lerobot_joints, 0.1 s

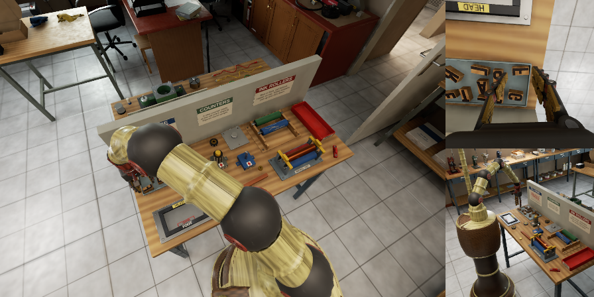R joints -52 45 23 72 0 40 24, 453 535 80, -1 -1 -100, -46 89 -1, 60. Torso joints 383. Base. Camera 48 196 999, 53 -5 -85, -9 -100 1
{"j1.pos": -51.6, "j2.pos": 45.4, "j3.pos": 23.0, "j4.pos": 72.0, "j5.pos": 0.1, "j6.pos": 40.2, "j7.pos": 24.1, "grip.pos": 45, "t1.pos": 382.9, "forward.pos": 0.0, "left.pos": 0.0, "turn_left.pos": 0.0}

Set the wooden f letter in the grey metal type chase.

{"j1.pos": -51.5, "j2.pos": 45.9, "j3.pos": 23.5, "j4.pos": 71.9, "j5.pos": 0.1, "j6.pos": 38.6, "j7.pos": 24.1, "grip.pos": 45, "t1.pos": 383.0, "forward.pos": 0.0, "left.pos": 0.1, "turn_left.pos": 0.0}
